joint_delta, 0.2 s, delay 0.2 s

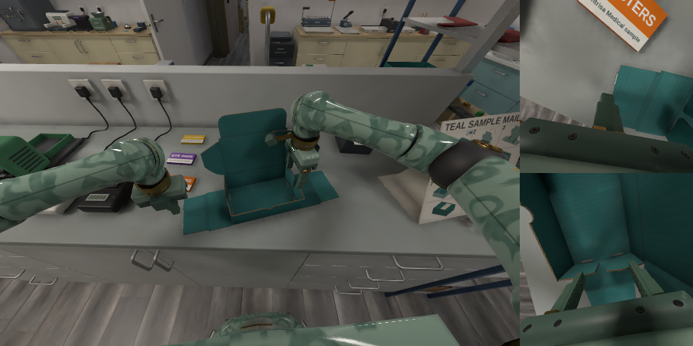R joints 82 33 -75 98 118 -118 2, 494 -142 79, -1 3 -100, 98 18 0, 73. L joints 74 50 -77 118 109 -113 113, 425 217 38, 3 2 -100, 18 -98 -1, 0. Torso joints 311. Base. Head -5 49. Camera 153 -6 484, 66 -6 -75, -8 -100 0

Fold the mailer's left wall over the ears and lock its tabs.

R490496497488495503491501 L466497498471466526463500 B500500500 E501500
